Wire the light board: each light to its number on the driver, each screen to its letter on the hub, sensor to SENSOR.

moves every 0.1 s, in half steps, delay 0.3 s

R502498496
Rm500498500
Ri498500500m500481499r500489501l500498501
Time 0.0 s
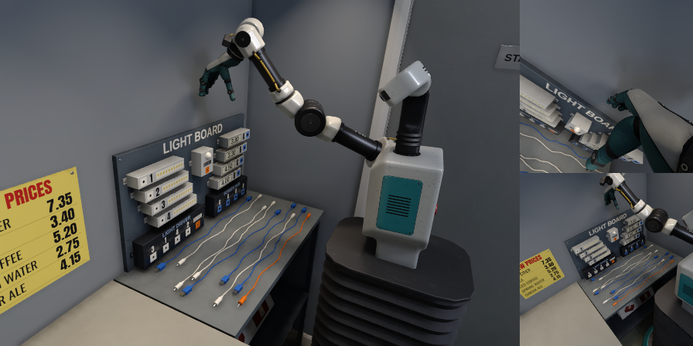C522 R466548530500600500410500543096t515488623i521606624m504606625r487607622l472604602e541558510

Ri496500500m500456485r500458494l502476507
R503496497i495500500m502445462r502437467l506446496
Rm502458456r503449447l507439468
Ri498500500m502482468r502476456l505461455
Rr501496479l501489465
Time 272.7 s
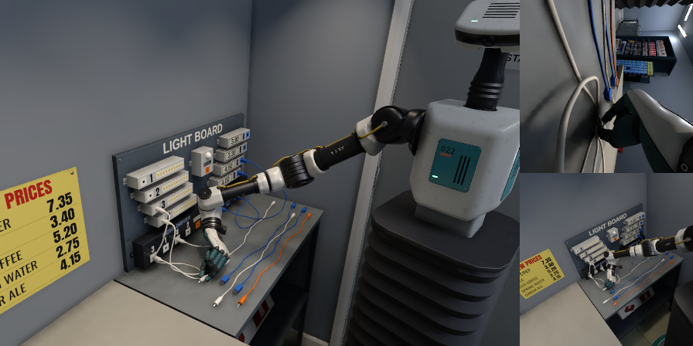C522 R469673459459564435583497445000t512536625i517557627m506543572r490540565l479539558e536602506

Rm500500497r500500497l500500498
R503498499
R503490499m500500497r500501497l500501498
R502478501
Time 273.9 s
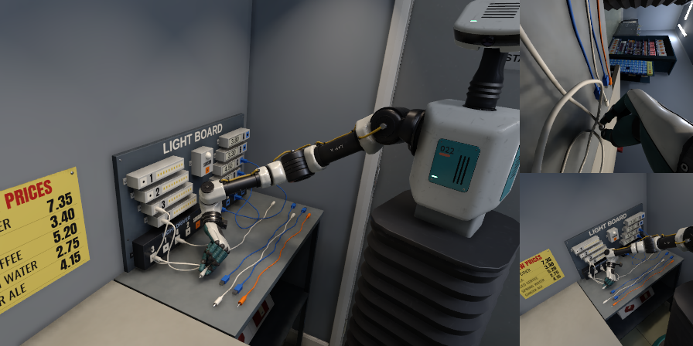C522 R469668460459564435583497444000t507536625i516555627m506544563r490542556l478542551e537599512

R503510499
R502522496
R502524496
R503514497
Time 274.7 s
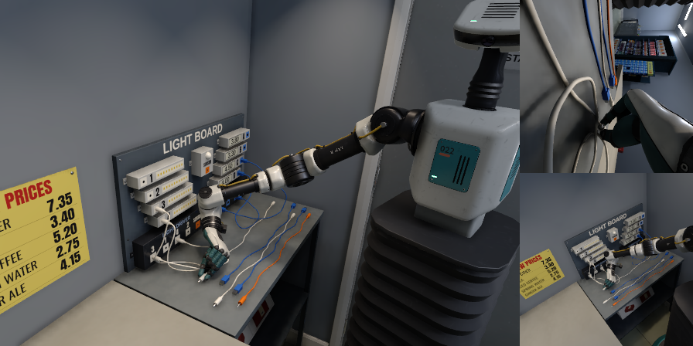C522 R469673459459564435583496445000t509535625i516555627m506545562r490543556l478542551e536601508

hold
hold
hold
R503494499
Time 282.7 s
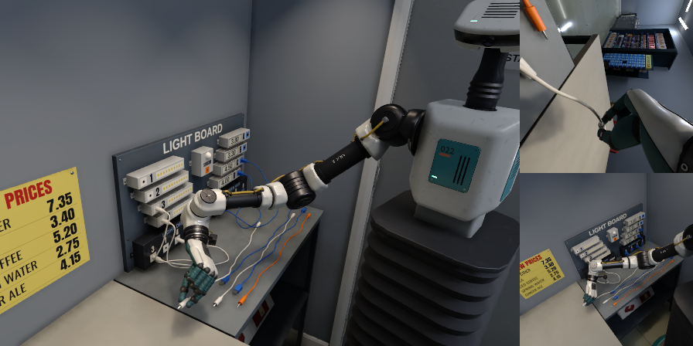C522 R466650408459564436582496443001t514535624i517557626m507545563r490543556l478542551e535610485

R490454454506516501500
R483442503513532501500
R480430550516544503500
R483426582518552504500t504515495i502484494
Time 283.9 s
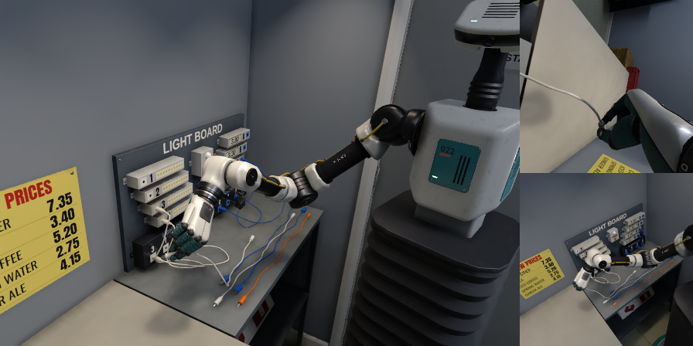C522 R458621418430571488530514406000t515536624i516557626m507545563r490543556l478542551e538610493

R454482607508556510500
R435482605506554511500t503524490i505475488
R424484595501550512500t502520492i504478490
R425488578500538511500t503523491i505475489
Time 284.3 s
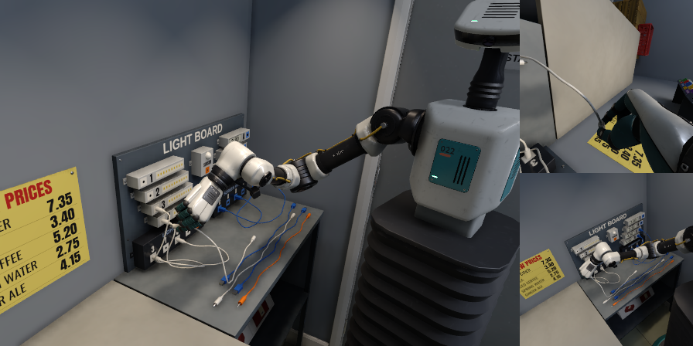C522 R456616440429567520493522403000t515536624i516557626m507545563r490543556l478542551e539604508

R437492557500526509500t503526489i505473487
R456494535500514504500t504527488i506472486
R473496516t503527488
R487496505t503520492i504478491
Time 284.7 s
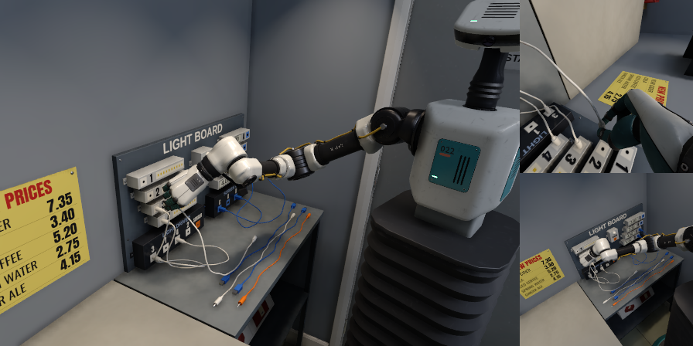C522 R443613460435562544461522411000t515535624i516557626m507545563r490543556l478542551e536597513

Rt501512496i502486495l500500499
Rt501513496
R503496499
hold
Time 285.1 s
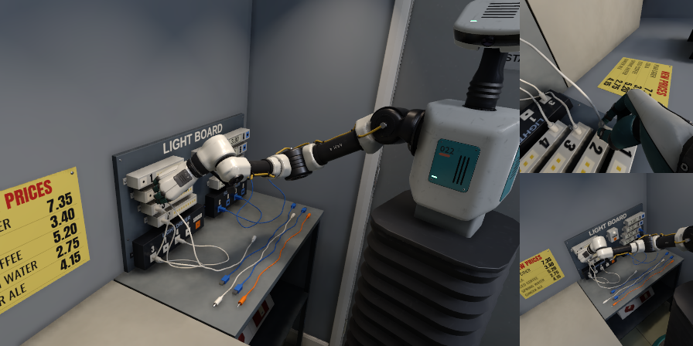C522 R436613465437561548455521413000t515536624i516557626m507545563r490543556l478542551e535597512

hold
R497496503499496497500
R492494507498492495500
R490494508
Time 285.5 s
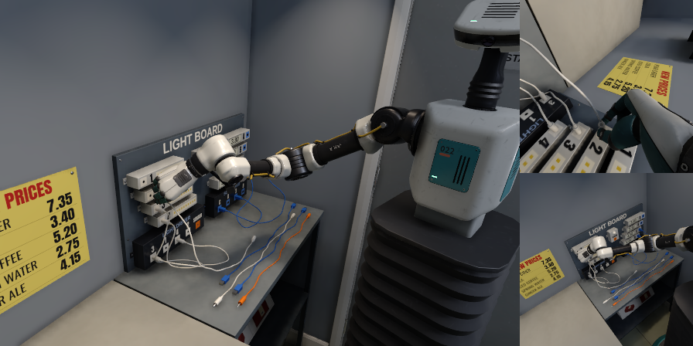C522 R436613465437561548455521413001t515535624i516557626m507545563r490543555l478542550e535597512

R493494506
R494496504
R493496501
R492496503
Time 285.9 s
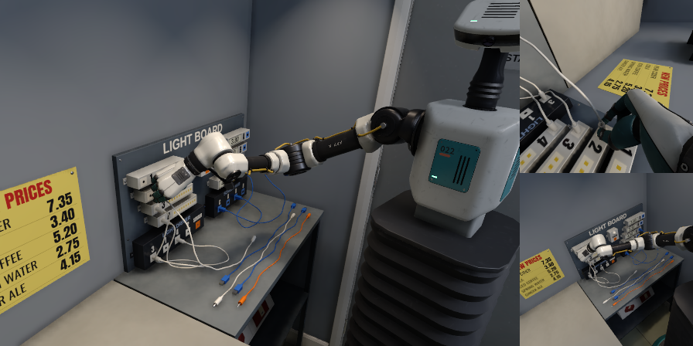C522 R434613466436563545458521412001t515535624i516557626m507545563r490543555l478542550e534594514

R494496504t502516494i503483493l500500501
R494498504t501519493i503480492
R496498505t501522492i504478491
Rt502524490i505476489
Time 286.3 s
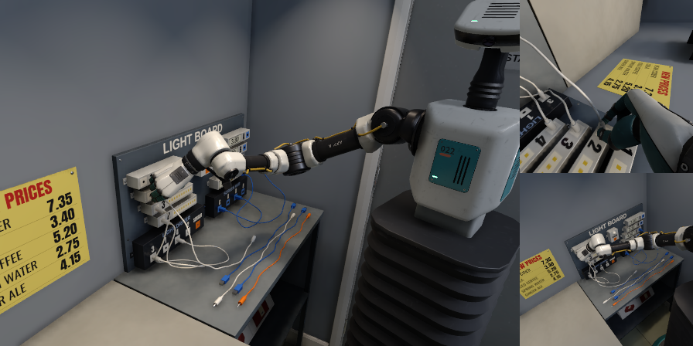C522 R433612467436563545458521412001t515535624i516557626m507545563r490543555l478542550e533594513

Rt502527489i505473488l501500500
Rt502527488i505472486
hold
R497498503
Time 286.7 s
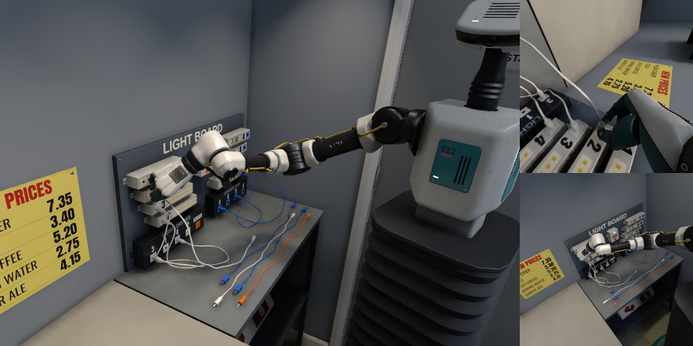C522 R433612467436563545459521411000t515535624i516557626m507545563r490543555l477542551e533594513

R496500505
R493500506
R492500507
R491500505
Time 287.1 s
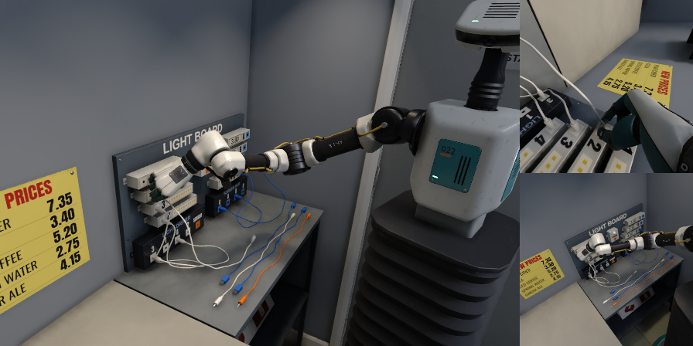C522 R433612467436563545459521411000t515536624i517556626m507545563r490543555l478542551e533594513

R490500507
R490500507
hold
hold
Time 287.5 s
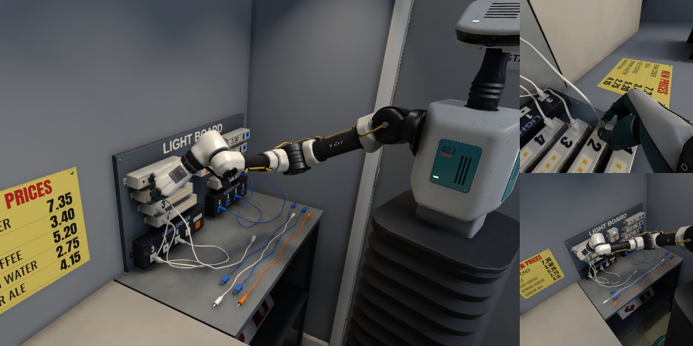C522 R432612467436563545459521411000t515536624i517556626m507545563r490543555l478542551e533594513

hold
R489500506
hold
R489500506
R488500508
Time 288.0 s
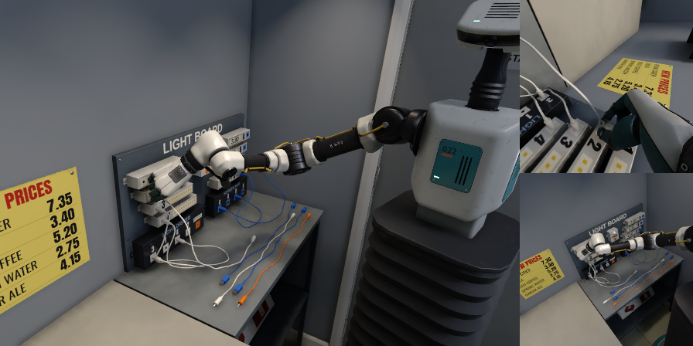C522 R432612467436563544459521411000t515536624i517556626m507545563r490543555l478542551e533594513

hold
R488500508
hold
R488500508
R488500508502500501500
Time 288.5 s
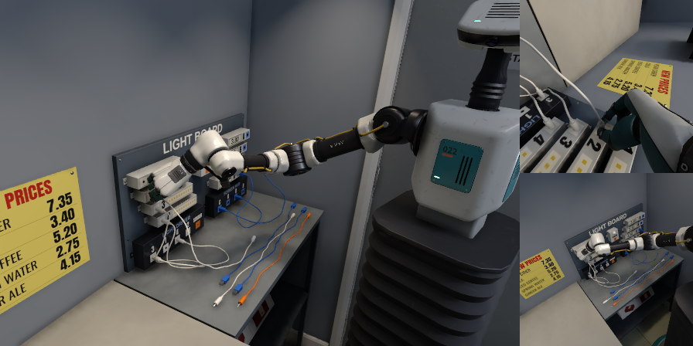C522 R432612467436563544459521411000t516536624i518556626m507545563r490543555l478542551e533594512

hold
hold
R490500507t501514495i501485494
R493500506t499500500i500499500
R494502504t500498500i500502500
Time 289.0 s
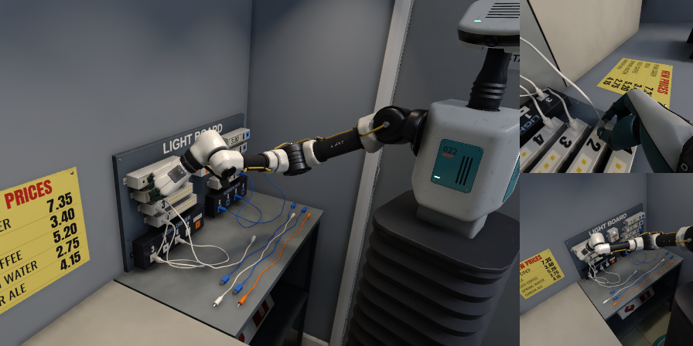C522 R432612467436563544459521411000t516536624i518556626m507545563r490543555l478542551e533594512

R497502503t500496500i501504500
R511500496497500501500t500494500i500506499m500500502r500499502l500499501
R525496489494500504500t499494500i498506499m500499507r500498506l501498505
R533496486494500504500t499498500i498503499m500498508r500499504l500499503
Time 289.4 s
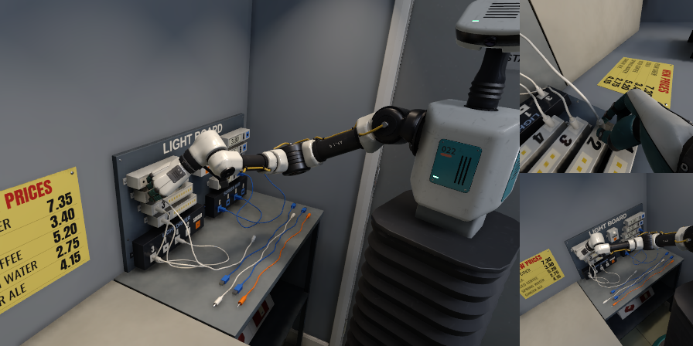C522 R430613468436563545459521411003t516534624i517559626m507545563r490543555l478542551e533594512

R532498488494500504500t499501500m500499507r500497504l501499506
R519498491m500500505r500499505l501499504
Ri500499500m500500502
R501498498m500500502r500501503l500500502
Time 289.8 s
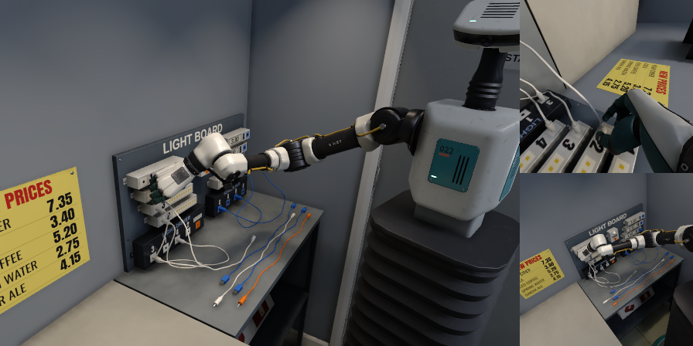C522 R434613467435563543458518411010t515529624i516565625m507543570r490541560l478540554e534592516

Rr500500502l500500501
hold
Rr500500501
R503496499500502500500t500504500i500496500
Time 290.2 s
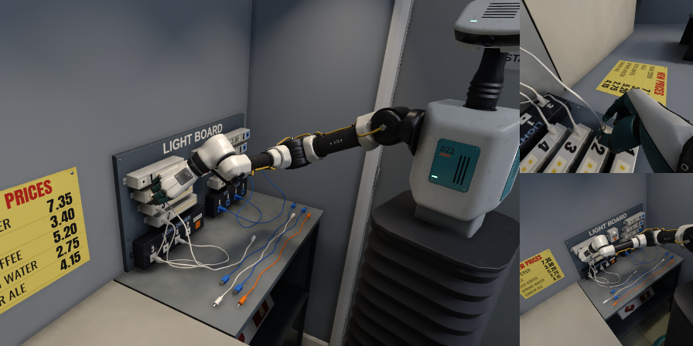C522 R436613466435563542458516411008t515530624i516564625m507543573r490540565l479540559e535590519

R500498500
R497498501t500504500i500496500
Rt500504500i500496500
Ri500496500
Rt500499500i501495500
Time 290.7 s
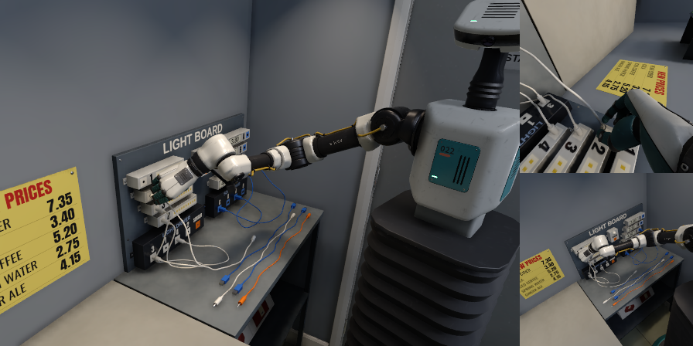C522 R435614466435563542457516411003t515533624i516561625m507543574r490540566l479539559e535591518

Rt501509497i502491497r500500499
R497498501t502520492i504482492m500500497r500500497l500500498
R497496503t502524490i503480490l501500497
Rt501518493i501485493m500500497r500500497
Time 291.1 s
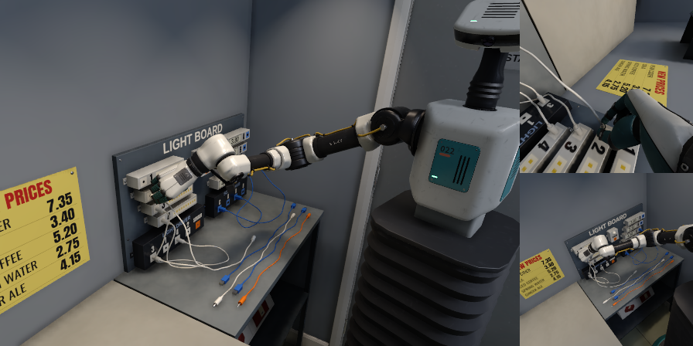C522 R435613466435563542457516411001t515534624i516557626m507543574r490540566l479539559e535591518

R495496502t500518493i498483492m500500497r500500497l501501498
R493496501t500519493m500500497r500500497l500500498
R487496505t502520492i503481491m500500497l500500498
R482498510t503522491i504480491m500500497r500501498l500500498
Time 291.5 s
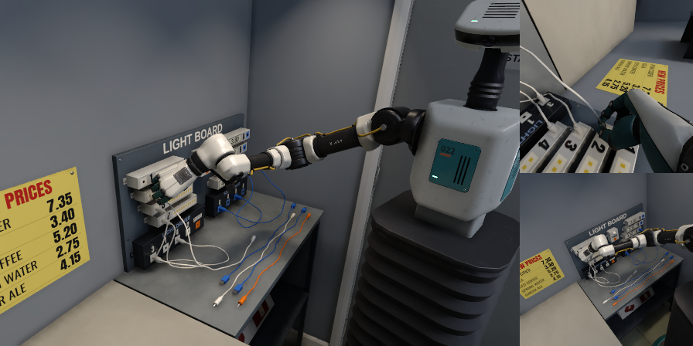C522 R435613467435564542457516411000t516538623i519554624m507543570r490540563l479539556e535591518

R482500512t503523490i504479490r500501498l500501498
R478500514
R482500512t503525489i505478489m500501498r500501498l500501499
R484496512501502503500t503526488i505477488l500501499
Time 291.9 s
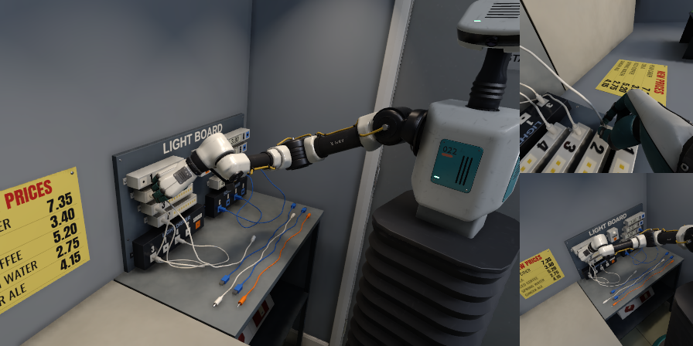C522 R435613466435564542458516411000t516538623i517553624m507543567r490540560l479540554e535591518

Rt502527487i505476487r500501499
Rt502528487i505475487r500501499l500500499
Rt502529486i505474486m500500499
Rt502530485i505473485r499501499
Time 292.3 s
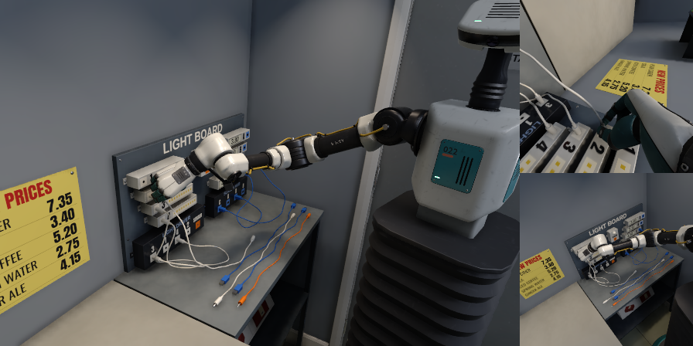C522 R434613467436564541458515411000t517538623i517553624m507544565r490541558l478541552e534591517

R488498512t502529486
R497496507t501520491i503482491m500500502r500500501l501500501
R505496502t499503498i500499498m500497504r500500504l501499504
R505496502t499490501i499511501m500499506r500498508l501498507
R505494502t499488502i498512502
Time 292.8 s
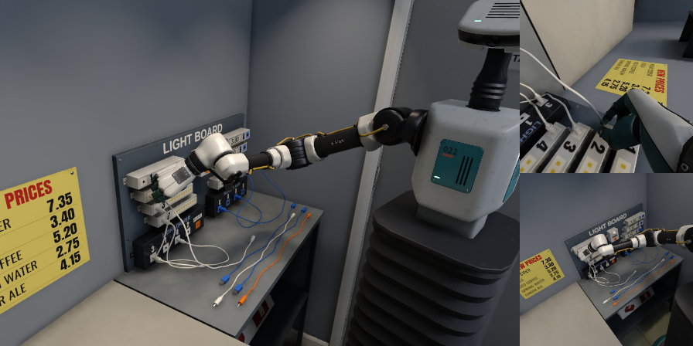C522 R434613467435564541457515411000t517539623i517554624m507544564r490542557l478541552e534591518

R507490499t499486502i498512502m499500503l500499504
R514486493t500494501i499508501m499500502r500500502
R524480486t500499500i500501500m500500502
R533472484m500500502
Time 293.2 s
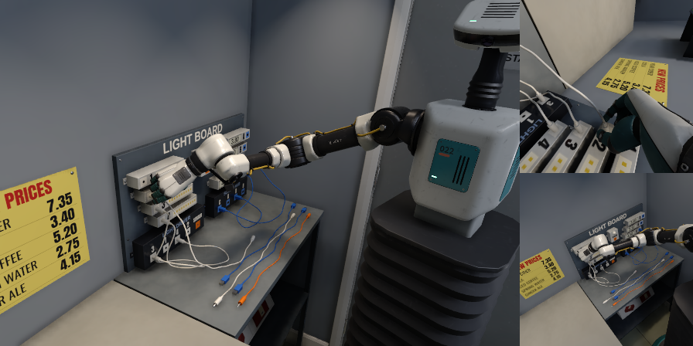C522 R434613468435563542457515411009t515530624i515565625m507543570r490540564l479539558e535590519

R539464480i500497500m500500502
R541464481m500500502
R531474485m500501502
hold
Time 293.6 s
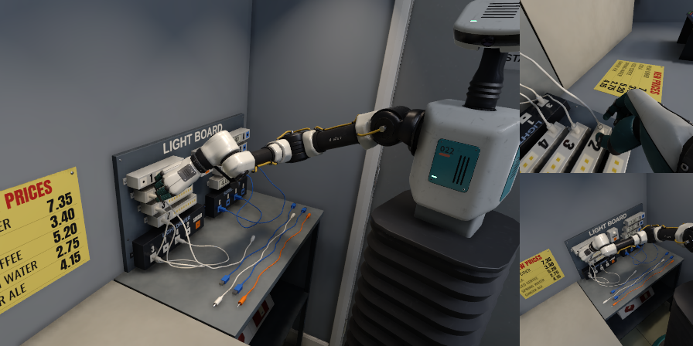C522 R439609465435563542457515411014t515527624i515568626m506543572r490541566l478539559e535586522

hold
hold
hold
hold
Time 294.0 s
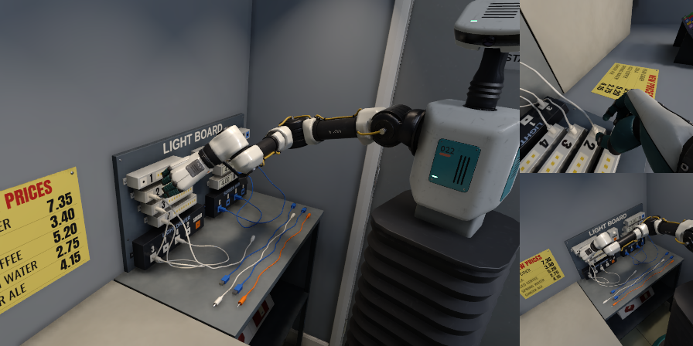C522 R444606463435563542457515411013t515527624i515567626m506543574r490541566l478539559e533575527

hold
R502498496
hold
R502498496
hold
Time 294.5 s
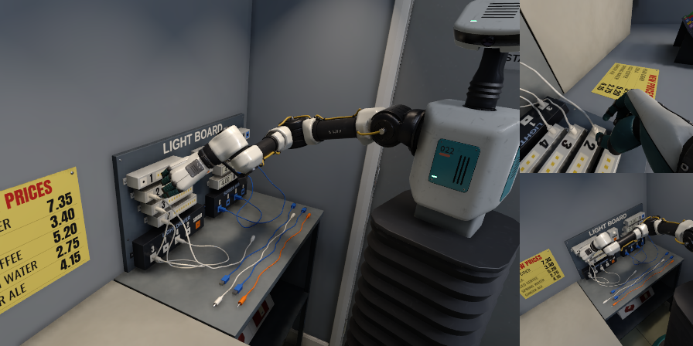C522 R443606463435563542457515411013t515527624i515566626m506544574r490541566l478539559e533575527

hold
R529504493499512502500t500501500i500499499
R560510489497524503500
R594516492493538506500i500499500
R608516503494544508500
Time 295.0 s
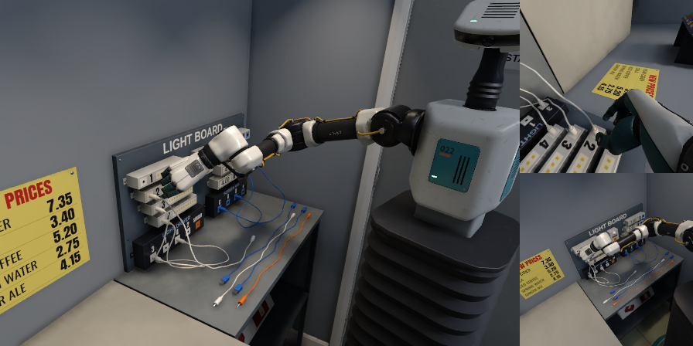C522 R443606463435563542457515411013t515527624i515566626m506544574r490541566l478539559e534577526

R614520525494550508500
R606524548496552509500
R590528569498556510500
R574532579500556511500
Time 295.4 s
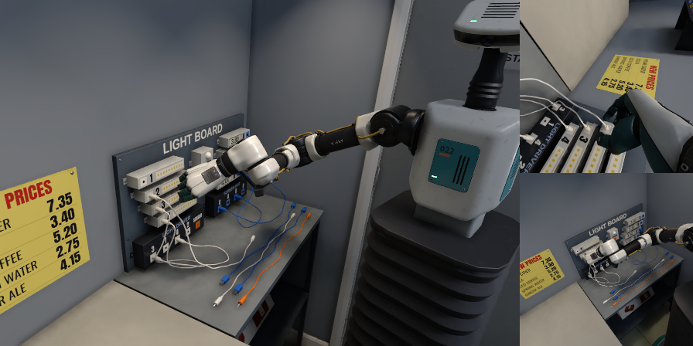C522 R459609462443563553439510422012t515528624i515566626m506544574r490541566l478539559e540593522

R564534586501556512500
R561538589502556510500
R557550587502554510500
R553564583501552507500
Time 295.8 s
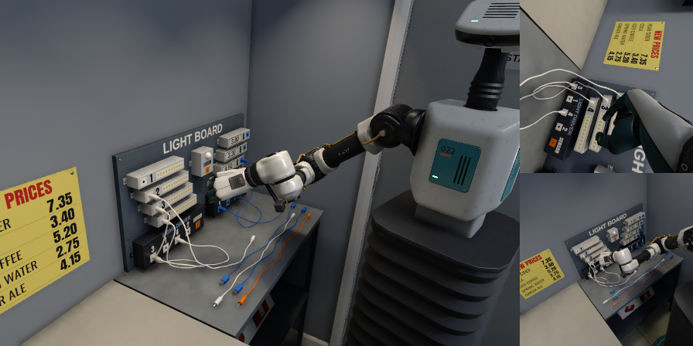C522 R478614474461562568415503448012t515528624i515565626m506544574r490541566l478539559e551604522

R546584573500546504500
R536598562499540502500
R531610553497534501500
R525612546496528500500
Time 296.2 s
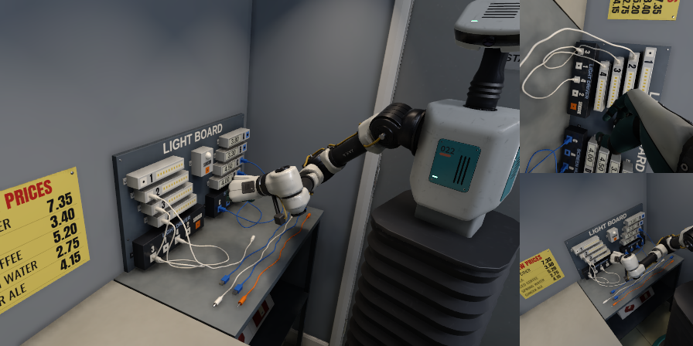C522 R490624492483560578402497482012t515528624i515565626m506544574r490541566l478539559e559605527

R525614542494526499500
R522612538494524499500
R519596531496522500500
R514572522496516500500
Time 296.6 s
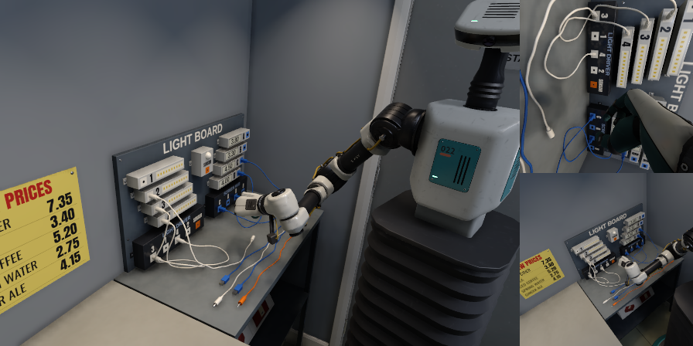C522 R497645503502561579400496506012t515528624i515565626m506544574r490541566l478539559e571613525

R509540509
hold
R501498498500500500500
hold
